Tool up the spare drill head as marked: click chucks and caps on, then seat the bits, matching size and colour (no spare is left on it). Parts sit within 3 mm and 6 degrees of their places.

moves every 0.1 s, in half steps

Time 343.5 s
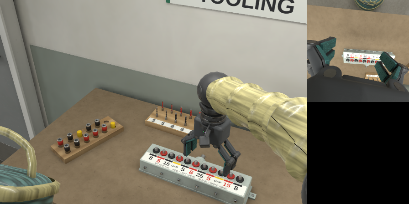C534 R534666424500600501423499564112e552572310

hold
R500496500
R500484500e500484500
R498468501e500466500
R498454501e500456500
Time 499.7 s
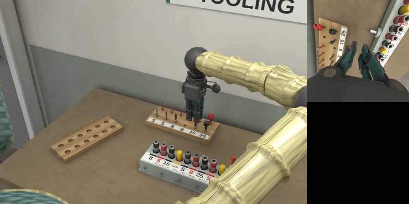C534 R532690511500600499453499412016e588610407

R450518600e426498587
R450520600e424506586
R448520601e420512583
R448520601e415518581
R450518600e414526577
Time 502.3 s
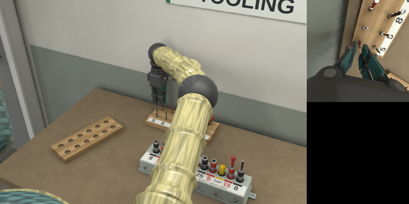C534 R502715572500600500453500412016e528634457

R499510498
R497506499
hold
hold
R500498500500500500484
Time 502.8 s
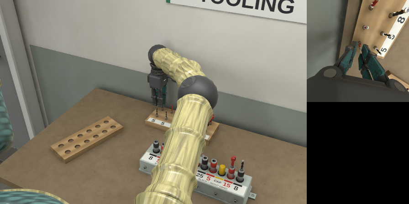C534 R501716572500600500453500412016e528635457

hold
hold
hold
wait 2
R499486498
R499470498
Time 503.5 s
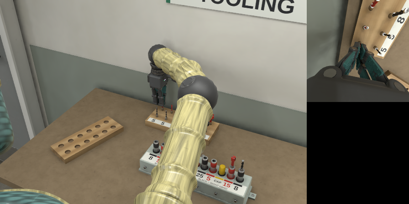C534 R502716572500600500453500412003e528634457

R499442498e505478496
R500422496e508470492
R506414480
R517422458
R530444428
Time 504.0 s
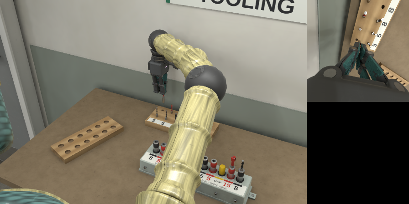C534 R503697568500600500453500412003e535623452

R539470404e607444434
R543484394e612456427
R545486393e604464424
R542486392e595470424
R542486390e590476421
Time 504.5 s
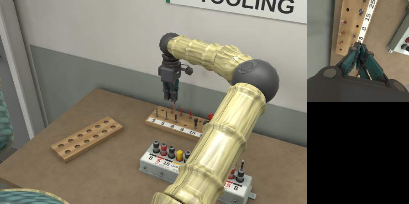C534 R514691541500600501453501412003e563610432

R542484392e585482419
R543486394e583490416
R543486394e579496416
R542486392e575500413
R542486392e573510412
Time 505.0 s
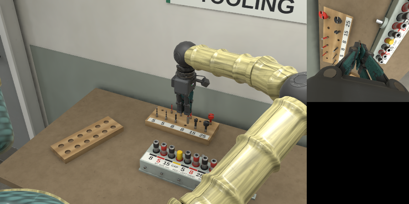C534 R526687513500600501453501412003e585608409

R541486393e570518411
R543486394e569526407
R541486395e566534406
R542486392e563544405
R540488397e558554407
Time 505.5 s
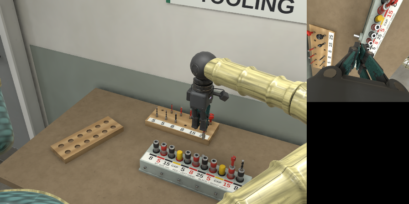C534 R536683487500600501453501412003e603616384

R535496411
R528508429
R515520459
R505526482
R500518496
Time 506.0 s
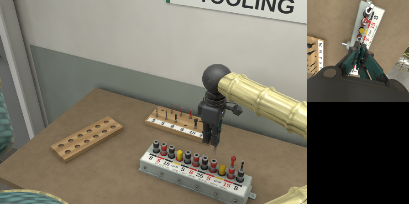C534 R544686469500600500453500412003e612627370

R499508498
R499502498
hold
hold
hold
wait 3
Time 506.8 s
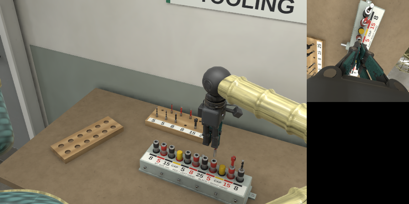C534 R544687469500600500453500412003e612628369

R497506499
R497516499
R497522499
R498526501
R500526500
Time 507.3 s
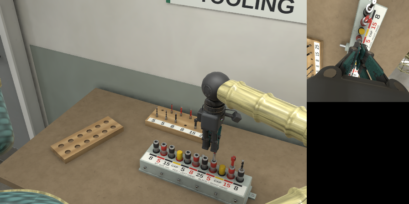C534 R544691469500600500453500412003e612628370

R499526498
R497528499
R497534499
R500534500
R500526500501500502500
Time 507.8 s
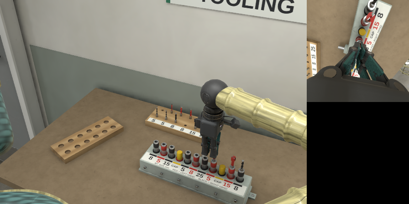C534 R544698469501600500453500412003e612629371

R500516500
hold
R500510500
R500506500
R500504500
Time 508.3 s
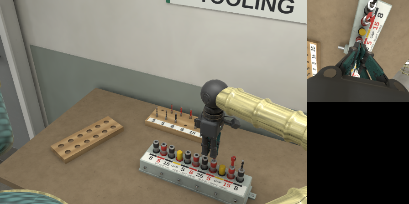C534 R544698469500600500453500412003e612629371

hold
hold
R498504501501500502510
hold
hold
R499500498500500500500
